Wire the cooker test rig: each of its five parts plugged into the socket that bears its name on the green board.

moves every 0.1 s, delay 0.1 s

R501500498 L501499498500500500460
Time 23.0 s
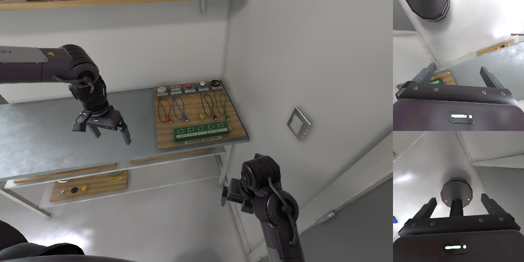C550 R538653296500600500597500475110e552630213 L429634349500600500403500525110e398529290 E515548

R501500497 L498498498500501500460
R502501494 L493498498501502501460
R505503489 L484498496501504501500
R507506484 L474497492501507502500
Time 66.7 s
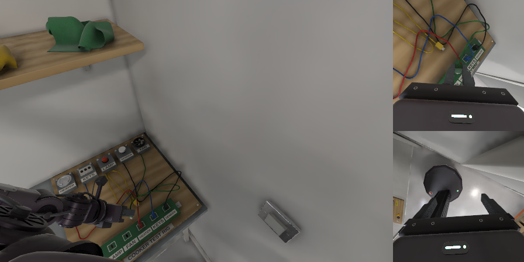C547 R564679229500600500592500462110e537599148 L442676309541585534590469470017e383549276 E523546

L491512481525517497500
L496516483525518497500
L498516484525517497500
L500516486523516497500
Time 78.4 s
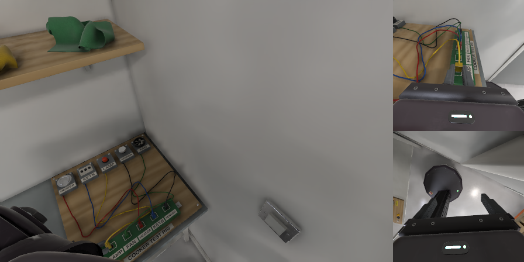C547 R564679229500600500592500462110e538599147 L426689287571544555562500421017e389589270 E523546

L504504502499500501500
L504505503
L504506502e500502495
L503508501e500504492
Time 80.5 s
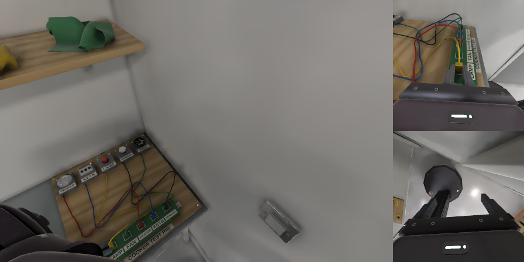C547 R564679229500600500592500462110e538599147 L427693288570545556562500422017e388590266 E523546

hold
L501499500
hold
hold
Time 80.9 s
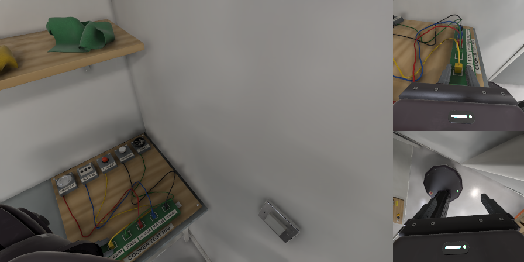C547 R564679229500600500592500462110e537599148 L427693289570545556562500422034e388590267 E523546

L497498497499500501500
L492494493497498501500e494490498
L486487489494495501516e490479497
L481478485490493501500e488468503
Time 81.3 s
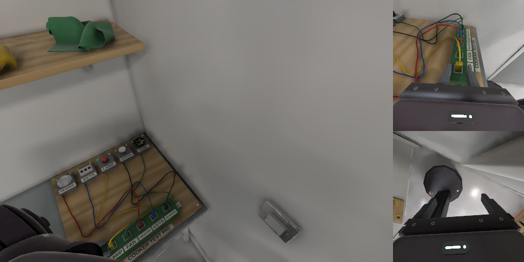C547 R564679229500600500592500462110e538599147 L425691286568547556564497423034e387588266 E523546

L477471485486491501500
L476465487483489502500
L478465490483489502500
L484472492487491502500
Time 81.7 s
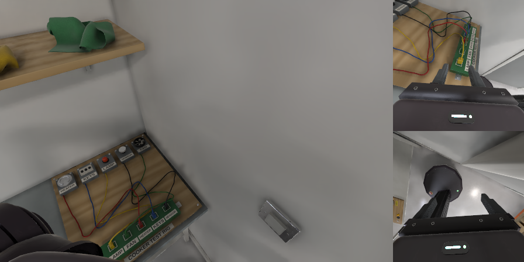C547 R564679229500600500592500462110e538599148 L414677281559561553575483436050e383571272 E523546

L491483495492494501500
L497492498
L499498499
L500500499500500500500
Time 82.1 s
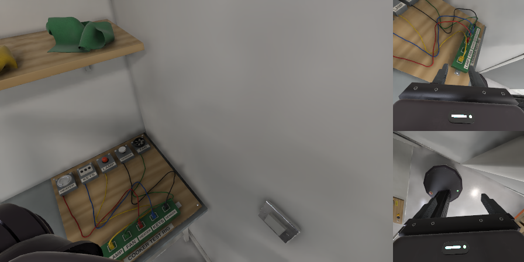C547 R564679229500600500592500462110e538599147 L410671279554567550580478444050e383560277 E523546

hold
hold
hold
hold
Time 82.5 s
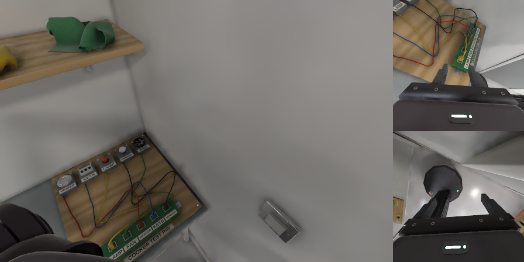C547 R564679229500600500592500462110e538599148 L410671279554567550580478444050e383560277 E523546

hold
hold
hold
hold
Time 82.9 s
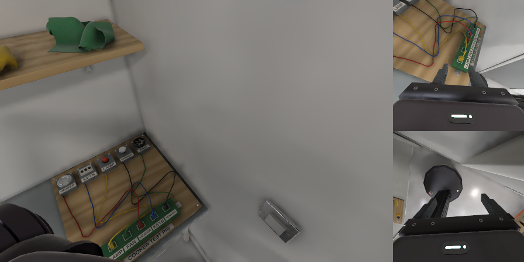C547 R564679229500600500592500462110e538599148 L410671279554567550580478444050e383560277 E523546

done
